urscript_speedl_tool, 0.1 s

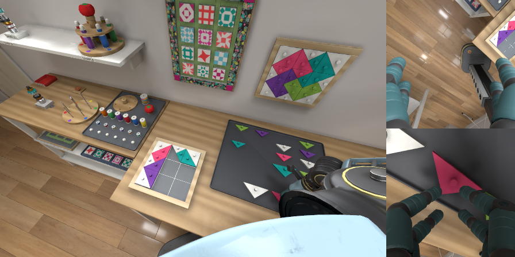R 371 625 143, 3 99 -10, 96 0 28, 22, tips 18 -19 131, 19 19 132, -19 18 131, -19 -18 131. L -516 134 176, 0 100 0, 93 0 36, 112, tips 19 66 131, 19 -66 131, -19 -66 131, -19 66 131. Base. Head -21 52. Camera 687, 0 79 61, 100 0 0

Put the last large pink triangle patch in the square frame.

speedl(in_tool([0.005, -0.003, 0.014, 0.00, 0.00, 0.00]), a=5) # right
rq_move(206) # right
set_thumb([0.000, 0.000, 0.000]) # right
set_index([0.000, 0.000, 0.000]) # right
set_middle([0.000, 0.000, 0.000]) # right
set_ring([0.000, 0.000, 0.000]) # right
speedl(in_tool([0.000, 0.000, 0.000, 0.00, 0.00, 0.00]), a=5) # left
rq_move(0) # left
set_thumb([0.000, 0.000, 0.000]) # left
set_index([0.000, 0.000, 0.000]) # left
set_middle([0.000, 0.000, 0.000]) # left
set_ring([0.000, 0.000, 0.000]) # left
set_base([0.000, 0.000, 0.00])
set_head([0.00, 0.00])
